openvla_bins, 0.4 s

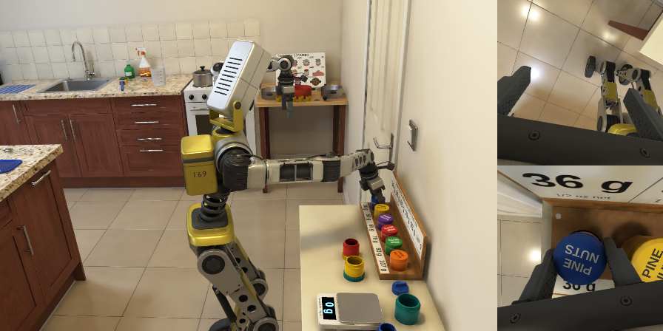R 517 138 1740, 39 81 43, 19 39 -90, 52. L 168 -239 1913, 6 91 41, 14 40 -91, 110. Base. Camera 920, -6 -91 -41

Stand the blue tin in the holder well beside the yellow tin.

128 128 128 128 128 128 156 128 128 128 128 128 128 255 128 128 128
